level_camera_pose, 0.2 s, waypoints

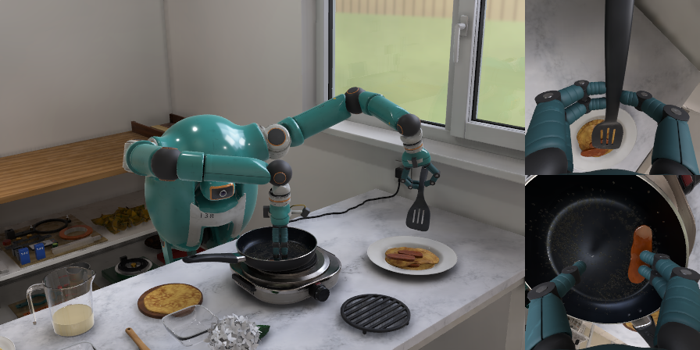R 28 766 1595, 0 100 9, -4 9 -99, 76, tips 0 -47 145, 12 46 147, -12 46 147. L 506 713 1919, 27 95 17, 92 -20 -35, 13, tips 0 16 129, 12 -14 131, -12 -13 130. Base. Camera 1662, -1 32 95, 100 3 0
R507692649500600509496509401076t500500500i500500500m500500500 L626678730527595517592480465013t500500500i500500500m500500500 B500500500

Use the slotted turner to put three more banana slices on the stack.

R507692649500600509496509401075t500501500 L627678730527595517592480465000t500486492i500512494m500512494
